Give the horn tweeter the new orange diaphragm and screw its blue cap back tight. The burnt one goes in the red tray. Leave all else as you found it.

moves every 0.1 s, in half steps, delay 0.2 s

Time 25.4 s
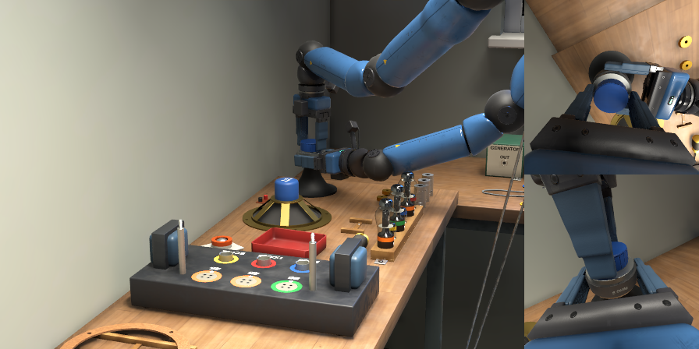C515 R528638798431508572573500569078e638598739 L530631795500600500552500414063e567574724

L500498500500608500500
L500498500500608500500
L500498498500608500500
L502498498500608500500
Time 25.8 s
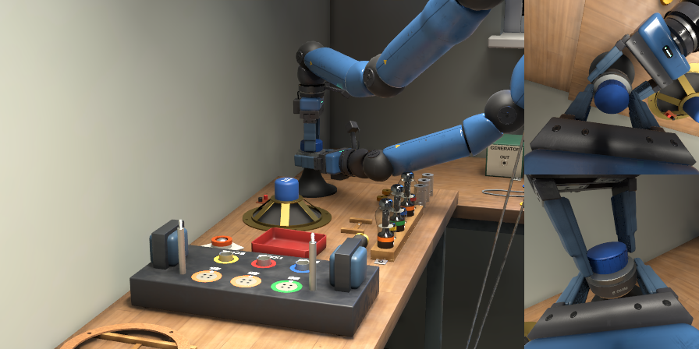C515 R528638798431508572573500569078e638598739 L530631795500600500471500404063e567574724

L502500498500608500500
L502500500500610500500
L500498500500608500500
L500498500500608500500
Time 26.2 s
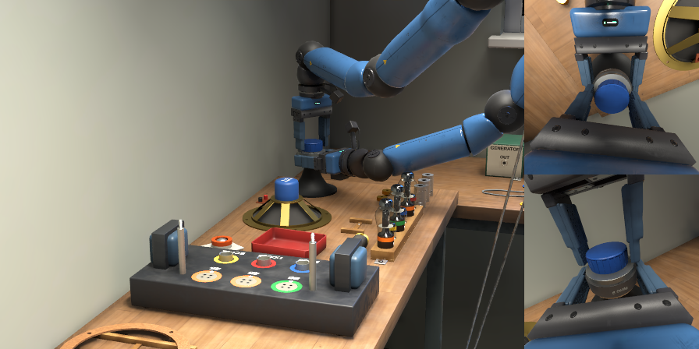C515 R528638798431508572573500569078e638598739 L530631795500600500410500457063e567574724

L502498498500608500500
L502498498500608500500
L502498500500610500500
L500498500500610500500
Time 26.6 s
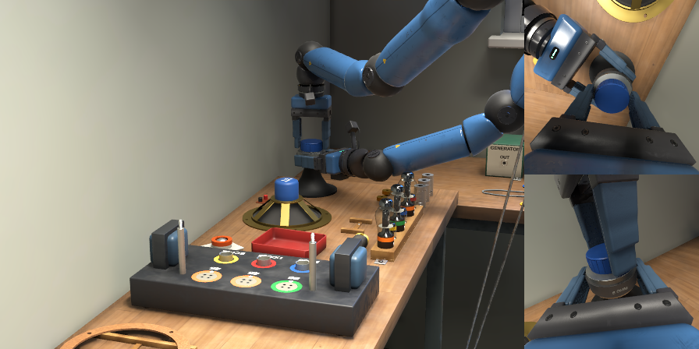C515 R528638798431508572573500569078e638598739 L530631795501600500407500537063e567574724

L500498500500608502500
L502498498500606500500
L502500498500592500500
L500498498502574500500
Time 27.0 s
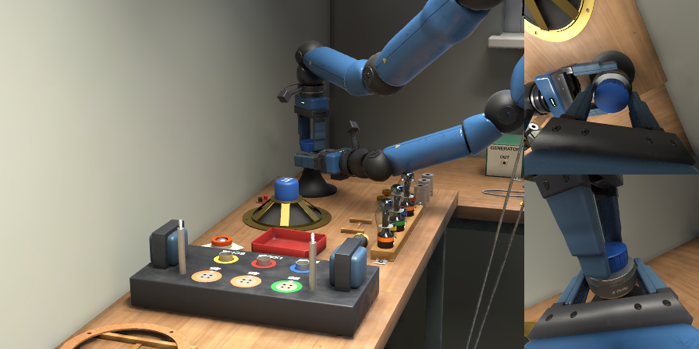C515 R528638798431508572573500569078e638598739 L530631795500600500465500594063e567574725

L500498498500542500500
L500498500500514500500
hold
L502500500500500500482
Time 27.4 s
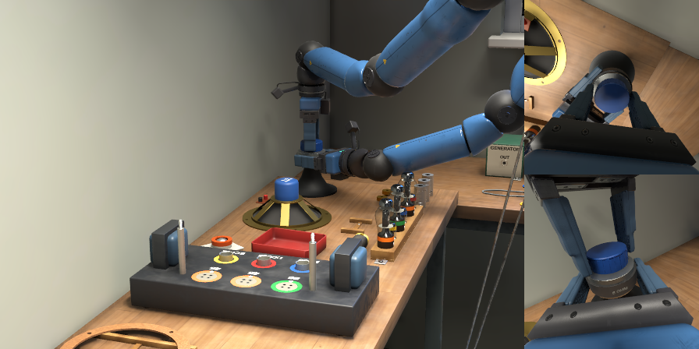C515 R528638798431508572573500569078e638598739 L530631795500600500519500598063e567574724

hold
hold
hold
hold
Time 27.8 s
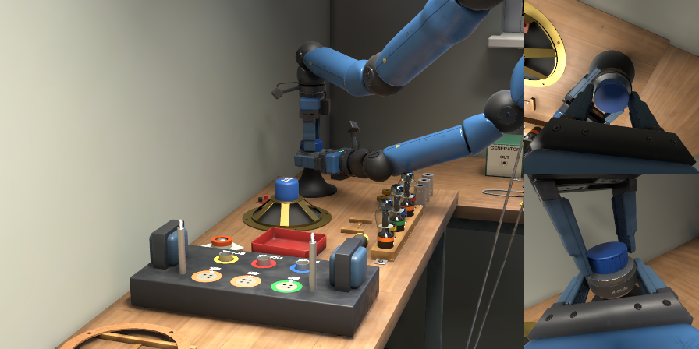C515 R528638798431508572573500569078e638598739 L530631795500600500521500598063e567574724

hold
hold
hold
L502498498500468500500
L502498498500434500500
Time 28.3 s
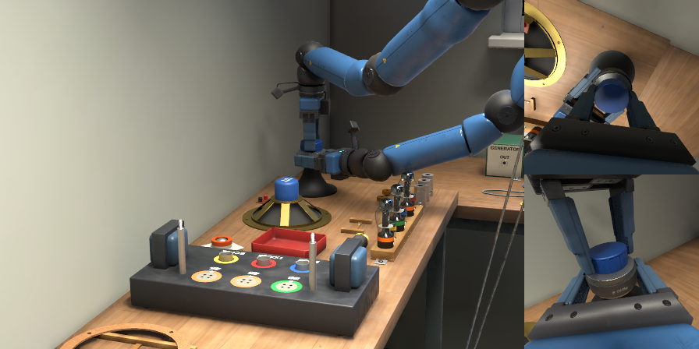C515 R528638798431508572573500569078e638598739 L530631795500600499520500598055e567574725

L502498498500412500500
L502498498500400500500
L502498498500394500500
L502498498500392500500
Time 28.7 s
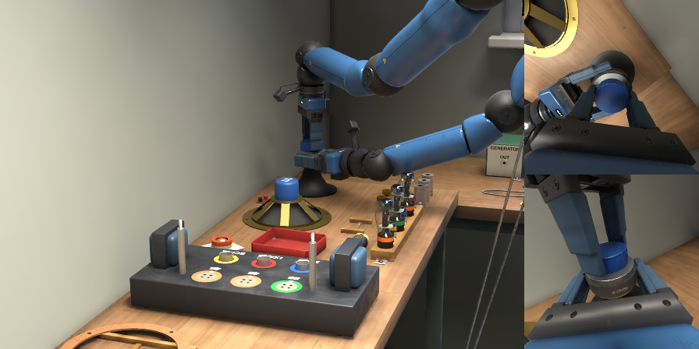C515 R528638798431508572572500569078e638599739 L530631795500600500468500595055e567574724

L502498498500390500500
L502498498500390500500
L502498498500392500500
L502498498498392500500
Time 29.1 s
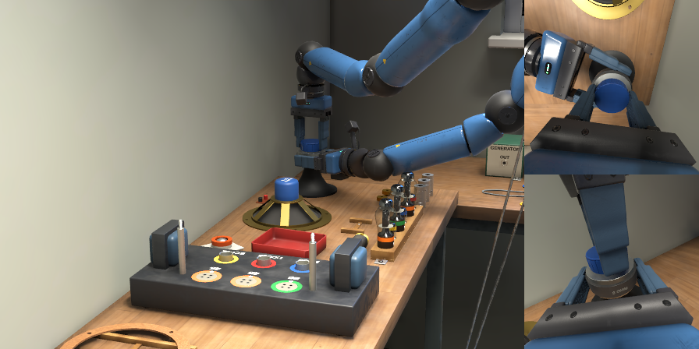C515 R528638798431509572572500569078e639599739 L530631795500600500409500540055e567574724

L502498498498392500500
L502498498500392500500
L504498498500392500500
L504498498498392500500
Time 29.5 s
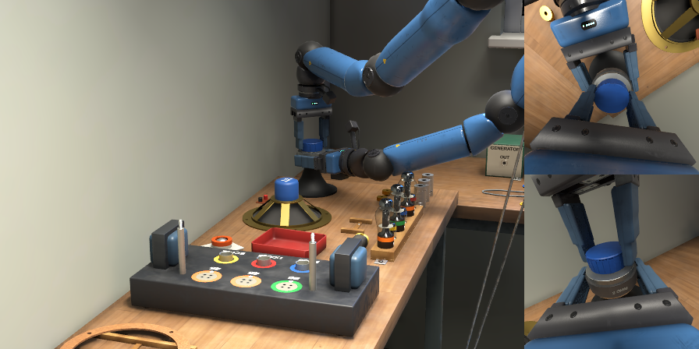C515 R528638798431509572572500569078e639599739 L530631795500600500408500460055e567574724

L504498500498392500500
L504498500500392500500
L504498500500392500500
L504498500498392500500
